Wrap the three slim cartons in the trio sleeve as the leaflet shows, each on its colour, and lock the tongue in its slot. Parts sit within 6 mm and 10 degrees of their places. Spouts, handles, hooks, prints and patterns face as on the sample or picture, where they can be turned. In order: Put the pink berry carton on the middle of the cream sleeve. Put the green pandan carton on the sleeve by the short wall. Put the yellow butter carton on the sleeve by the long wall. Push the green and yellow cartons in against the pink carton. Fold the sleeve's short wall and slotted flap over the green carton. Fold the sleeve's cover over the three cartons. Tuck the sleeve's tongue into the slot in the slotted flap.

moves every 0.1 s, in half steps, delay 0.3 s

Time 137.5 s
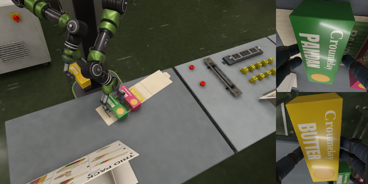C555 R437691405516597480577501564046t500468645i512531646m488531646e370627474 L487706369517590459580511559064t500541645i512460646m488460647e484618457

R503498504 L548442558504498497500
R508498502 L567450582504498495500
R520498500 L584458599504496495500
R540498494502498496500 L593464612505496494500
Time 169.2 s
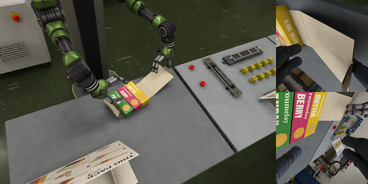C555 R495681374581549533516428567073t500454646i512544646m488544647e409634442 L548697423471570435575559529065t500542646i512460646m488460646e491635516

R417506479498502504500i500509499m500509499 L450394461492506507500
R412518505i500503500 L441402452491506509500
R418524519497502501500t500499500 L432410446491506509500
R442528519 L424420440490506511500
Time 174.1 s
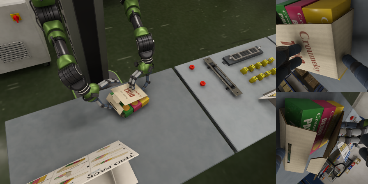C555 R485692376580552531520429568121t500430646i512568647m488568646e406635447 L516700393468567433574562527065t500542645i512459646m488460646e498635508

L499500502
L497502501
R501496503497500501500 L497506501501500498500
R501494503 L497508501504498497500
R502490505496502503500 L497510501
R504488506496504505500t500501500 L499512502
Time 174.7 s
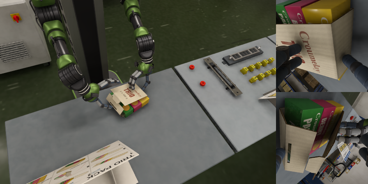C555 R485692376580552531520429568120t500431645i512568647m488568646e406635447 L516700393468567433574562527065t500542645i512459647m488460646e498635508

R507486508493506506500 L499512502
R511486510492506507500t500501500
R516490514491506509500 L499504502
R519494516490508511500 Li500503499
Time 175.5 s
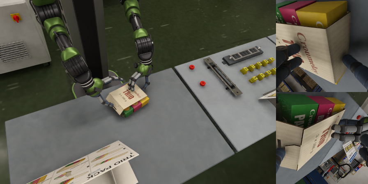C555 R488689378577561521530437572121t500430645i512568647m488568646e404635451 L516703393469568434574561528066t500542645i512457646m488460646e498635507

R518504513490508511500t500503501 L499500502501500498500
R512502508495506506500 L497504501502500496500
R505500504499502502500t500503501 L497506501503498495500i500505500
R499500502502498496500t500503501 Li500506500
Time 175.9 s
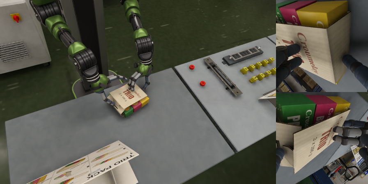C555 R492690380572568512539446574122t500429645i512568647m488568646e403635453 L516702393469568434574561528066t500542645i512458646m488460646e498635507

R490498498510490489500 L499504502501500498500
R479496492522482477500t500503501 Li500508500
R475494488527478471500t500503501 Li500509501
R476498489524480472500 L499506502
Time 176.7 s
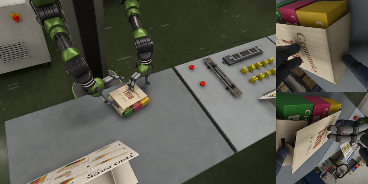C555 R489689379579555527523433570116t500435647i512568647m488568646e405635450 L516703393470569434575560528067t500542645i512457647m488460646e498635506

Rt500495498 Li500512500
Rt500495498 L499506502i500513500
Rt500495499
Rt500495499 Li500514499
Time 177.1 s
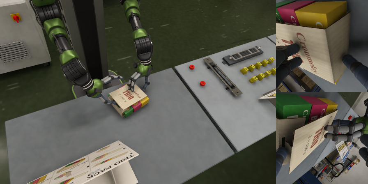C555 R489688379580552530520430569117t500434646i512568647m488568646e405635449 L516703393471570434575559530067t500542645i512457647m488460646e498635506

Rt500495499
R501504503t500494498 Li500514499
Li500515499
Rt500494498
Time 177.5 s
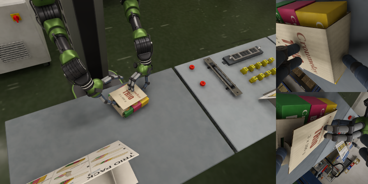C555 R489688379580552530520430569118t500433646i512568647m488568646e405635449 L516703393471570434575559530066t500542645i512457647m488460646e498635506

Li500515499
Rt500494498 L499504502501500498500i500516499
L499502502500502500500
R499504502t500493498 L501500503
L501498503497502501500i500515498
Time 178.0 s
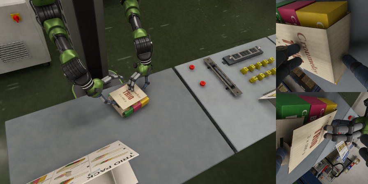C555 R489688379580552530520430569119t500432646i512568647m488568646e405635449 L516703393471570434575559530066t500542645i512458647m488460646e498635506

R498502499
R496502498t500494498 L500502500t500499500
L500506500501500498500t500498501i500511499
Rt500496498 L500506500502500496500t500497501i500508499
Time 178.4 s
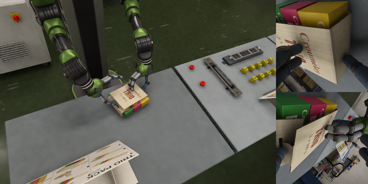C555 R488688379580552530520431569121t500430646i512568647m488568646e405635449 L516702393469568434574561528065t500543645i512462647m488460646e498635506

R500504500t500498499 L500508500502498496500i500507500
L498508499i500506499
R502504501t500500499 L498508499504498497500t500498500i500505500
Rt500501500 L498508499t500498500i500504500
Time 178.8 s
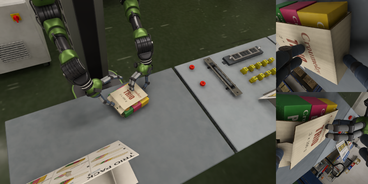C555 R488688379580552530520430569124t500427644i512568647m488568646e405635449 L516702393470569434575560528063t500542646i512465646m488460646e498635507

R506504505 Li500504500
Rt500502502 L498508499i500504500
Rt500503502 Li500504500
R506504505t500504502
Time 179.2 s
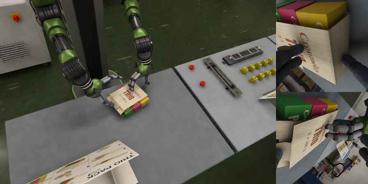C555 R488688379580553529520431569124t500427643i512568647m488568646e405635449 L516703393471570434575559530063t500541646i512463646m488460646e498635506

Rt500505502 Li500505500
Lt500501500i500505500
Rt500503501 Lt500501500
L497506501501500498500
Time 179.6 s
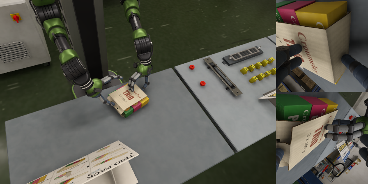C555 R488688379580553529521431569122t500429645i512568647m488568646e405635449 L516703393471570434575559530063t500540646i512460646m488460646e498635506

Lt500501500
Lt500501500
hold
Lt500501500
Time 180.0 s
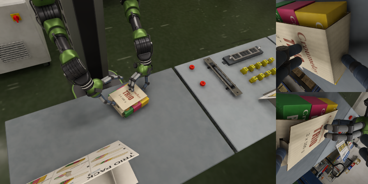C555 R488688379580553529520431569119t500432646i512568647m488568646e405635449 L516703393471570435575559530064t500541646i512460646m488460646e498635506

R501502503 L499506502502500496500t500501500i500504500
R501500503 L499508502i500504501
R501498503t500501500 L499510502504498495500t500501500
R501496503t500500499 L499512502504498495500
Rt500501500 L497514501505496494500
L497514501i500507500
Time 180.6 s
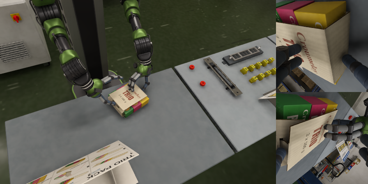C555 R488688379580552530520430569120t500431646i512568647m488568646e405635449 L516703393471570435575559530065t500542645i512459646m488460646e498635506

L498510499503498495500
R499498502 L499508502
Li500508500
Rt500499500
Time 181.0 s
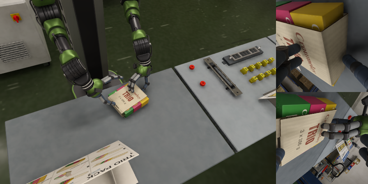C555 R489688379580552530520430569121t500430645i512568647m488568646e405635449 L516704393473572436576557532066t500542645i512458647m488460646e499635505

Rt500499500 Li500509500
Li500510500
hold
Li500511500
R498496499 L499502502
R495492497 L499494502i500512500
R487484490 L505482504
R479476484 L511470510
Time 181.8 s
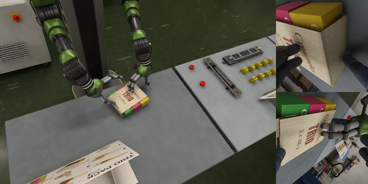C555 R489688379580552530519430569120t500431645i512568647m488568646e405635449 L516705393474572436576557532066t500542645i512457647m488460646e499635505

R465466481 L519462526i500507499
R450458483 L524456547i500496500
R428452488 L527454574i500492500
R414446491 L530454591i500492500
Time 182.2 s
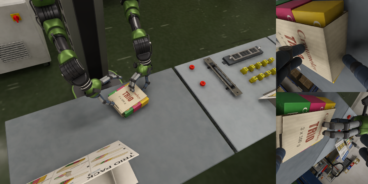C555 R487686377580552530519430568120t500431645i512568647m488568646e405635448 L517702393474573436576556533062t500542645i512467647m488460646e498635506

R415450493 L527458592i500495500
R429458496 L523466577
R455476497 L515480549
R478488499
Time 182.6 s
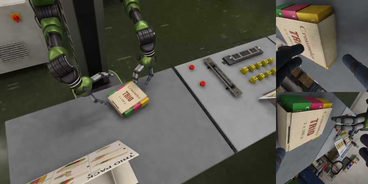C555 R476678375580552530520430568120t500431645i512568647m488568646e403635450 L522695403475573436577555533064t500542645i512462647m488460646e496635515

hold
hold
L499498502
hold
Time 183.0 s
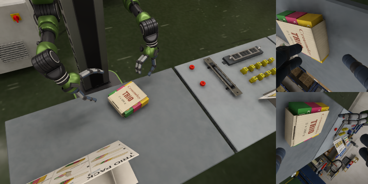C555 R467673374580552530519430569120t500431645i512568647m488568646e403635452 L525691414475573436577555533065t500542645i512460647m488460646e492634523

hold
hold
hold
hold
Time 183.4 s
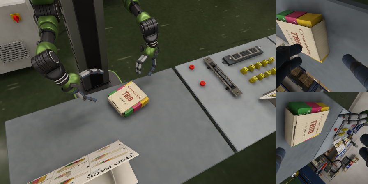C555 R467673374580552530519430568120t500431645i512568647m488568646e403635452 L525690414475573436577555533065t500542645i512460647m488460646e492634523

hold
hold
hold
hold
hold
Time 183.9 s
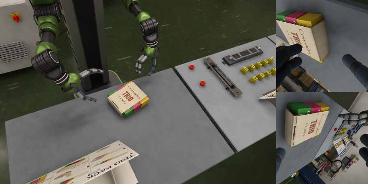C555 R467673374580552530519430568120t500431645i512568647m488568646e403635452 L525690413475573436577555533065t500542645i512460647m488460646e492634523

hold
hold
hold
hold
